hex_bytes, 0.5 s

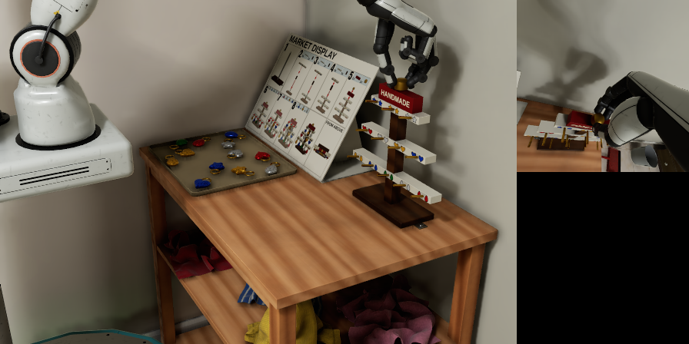R 300 414 1372, 1 100 0, 99 -1 12, 18, tips 21 47 176, 34 87 178, 8 84 178, -14 58 82, -30 58 74. Camera 726, -1 42 91, 100 1 0

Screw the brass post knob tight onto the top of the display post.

80B7FA80381B80CBE0FA780E7E880D8068197FE80580F8067FB8237F17F980C7F8
